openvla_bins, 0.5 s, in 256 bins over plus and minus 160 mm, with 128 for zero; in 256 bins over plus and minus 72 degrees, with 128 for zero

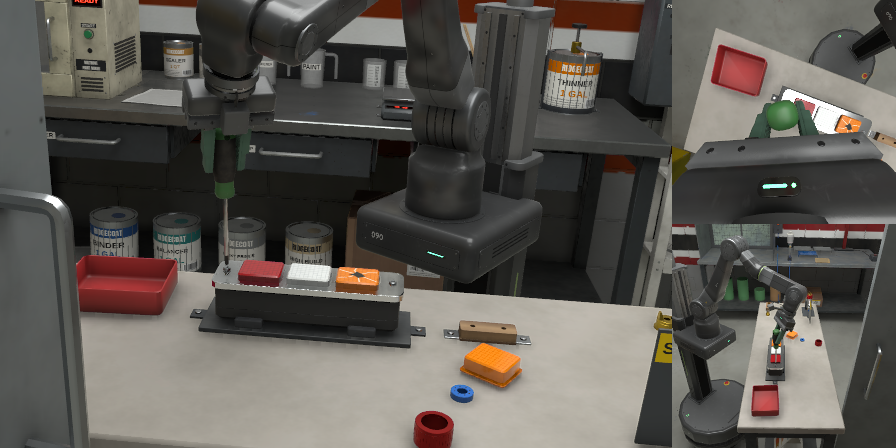R -152 -86 1061, -16 72 67, 94 -10 33, 32. Base. Camera 546, 5 -93 -36

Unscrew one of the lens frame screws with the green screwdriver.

127 131 130 127 157 139 0 128 128 128
